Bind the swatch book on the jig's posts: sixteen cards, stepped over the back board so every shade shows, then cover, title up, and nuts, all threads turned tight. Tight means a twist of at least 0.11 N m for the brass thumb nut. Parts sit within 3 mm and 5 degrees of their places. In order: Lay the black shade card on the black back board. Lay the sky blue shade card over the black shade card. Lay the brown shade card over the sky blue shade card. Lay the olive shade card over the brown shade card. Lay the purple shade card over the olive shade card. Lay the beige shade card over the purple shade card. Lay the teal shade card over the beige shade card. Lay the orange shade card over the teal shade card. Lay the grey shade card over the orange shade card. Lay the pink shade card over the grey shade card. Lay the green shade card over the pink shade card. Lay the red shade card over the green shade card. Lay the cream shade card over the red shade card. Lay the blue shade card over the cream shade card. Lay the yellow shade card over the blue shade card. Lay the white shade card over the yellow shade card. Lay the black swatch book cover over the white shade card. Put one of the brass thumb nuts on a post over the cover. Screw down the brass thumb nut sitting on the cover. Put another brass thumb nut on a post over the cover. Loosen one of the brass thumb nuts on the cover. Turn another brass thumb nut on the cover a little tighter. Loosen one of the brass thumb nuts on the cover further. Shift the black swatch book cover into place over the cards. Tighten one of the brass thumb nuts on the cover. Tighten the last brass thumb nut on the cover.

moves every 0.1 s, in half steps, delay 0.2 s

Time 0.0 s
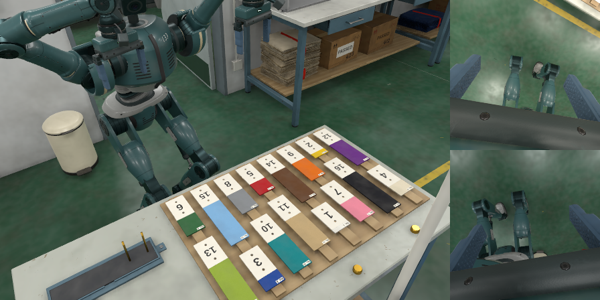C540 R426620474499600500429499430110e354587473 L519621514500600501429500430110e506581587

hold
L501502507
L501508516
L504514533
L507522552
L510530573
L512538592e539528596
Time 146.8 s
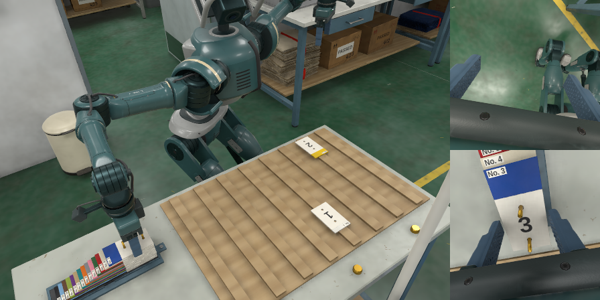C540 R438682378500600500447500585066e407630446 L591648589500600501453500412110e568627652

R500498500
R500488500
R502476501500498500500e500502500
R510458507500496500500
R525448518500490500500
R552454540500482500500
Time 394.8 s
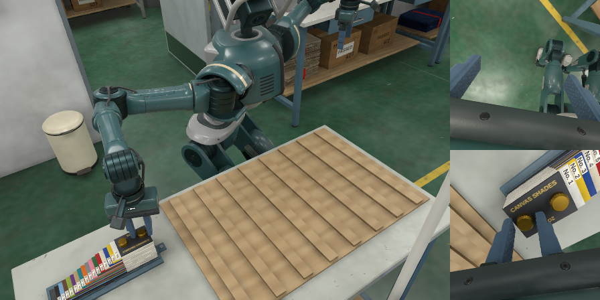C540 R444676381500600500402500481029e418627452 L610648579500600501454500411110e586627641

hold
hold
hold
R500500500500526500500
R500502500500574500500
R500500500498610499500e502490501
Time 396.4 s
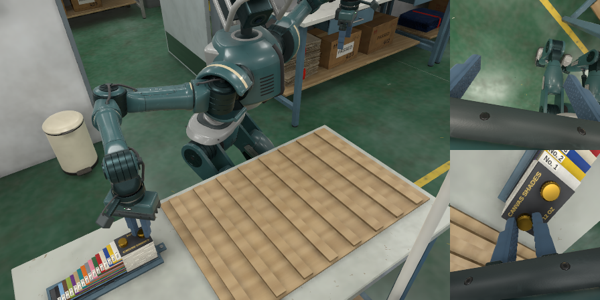C540 R444676381500600501403500524021e419625452 L610648579500600501454500411110e586627641

R500500500500530500500
hold
hold
R500500500499500502518
hold
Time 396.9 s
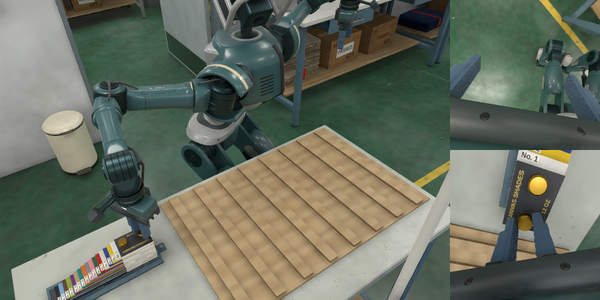C540 R444676381500600501412500548020e419624452 L610648579500600501454500411110e586627641

hold
hold
R500498500500500500522
R500490500e499506497
R500478500
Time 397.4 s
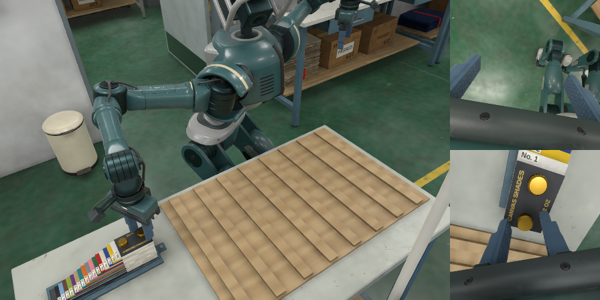C540 R444676381499600501412499548043e419624452 L610648579500600501454500411110e586627641

R501460498
R502440501
R505418504
R510406513
R518414530
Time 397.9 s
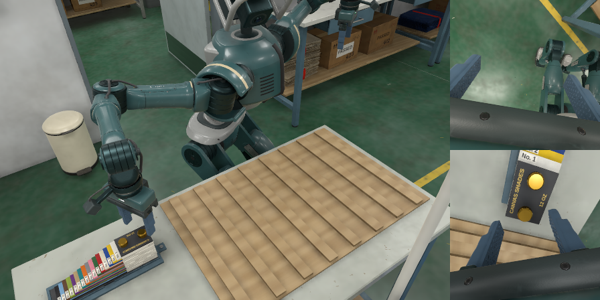C540 R445666381499600501412499548060e420620451 L610648579500600501454500411110e586627641

R525434546501502498500
R528462554e493494530
R527488553e491504531
R521500542e492508523
R514500528e495502515
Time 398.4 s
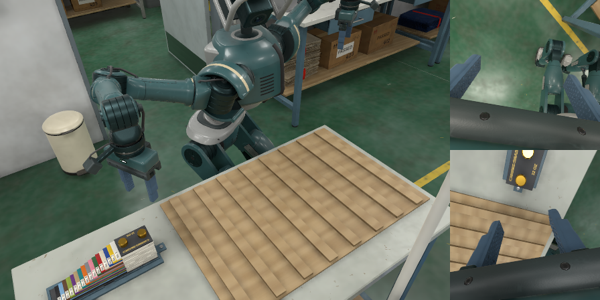C540 R450649392500600500413500549060e419616457 L610648579500600501454500411110e586627641

R508500512
R503502503
hold
hold
hold
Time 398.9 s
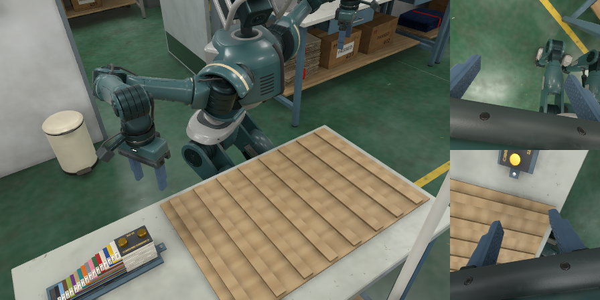C540 R453649397500600501413499549060e419616459 L610648579500600501454500411110e586627641

hold
hold
hold
hold
hold
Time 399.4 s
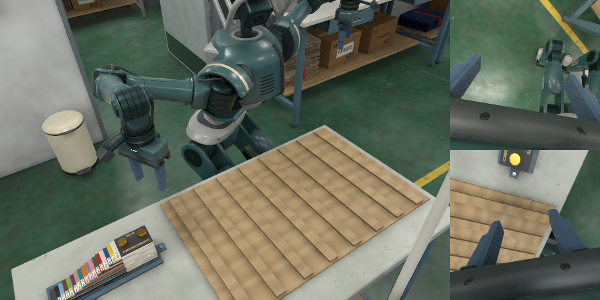C540 R452649397500600501413500549060e419616459 L610648579500600501454500411110e586627641

hold
hold
hold
hold
hold
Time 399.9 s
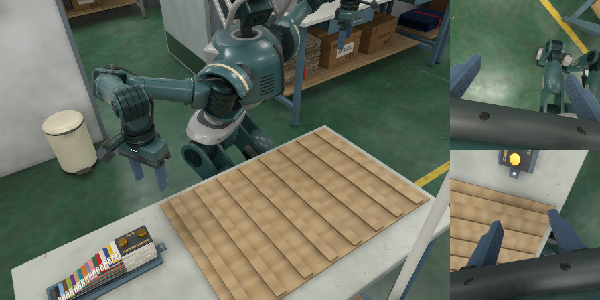C540 R452649397500600501413500549060e419616459 L610648579500600501454500411110e586627641

done
